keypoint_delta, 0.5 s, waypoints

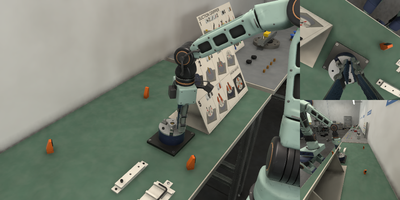R 114 640 825, -1 100 0, 15 0 -99, 8. Base. Camera 1573, 0 54 84, 100 0 0

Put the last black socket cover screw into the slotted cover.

R503495500499500505500500496 B500500500
